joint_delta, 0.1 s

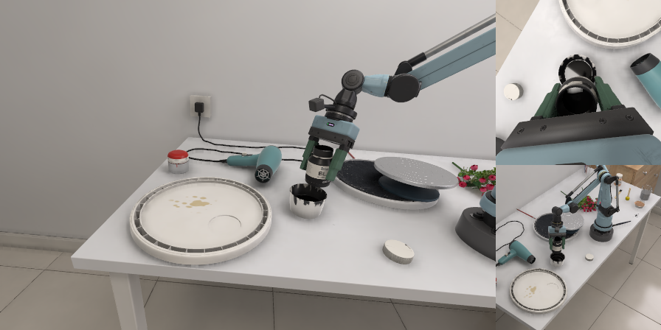R joints -21 16 127 22 83 109, 341 212 852, -1 39 -92, 100 1 0, 61. Camera 64 701 1085, 67 -63 -40, -66 -75 6

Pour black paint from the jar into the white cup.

R494500488479508499490
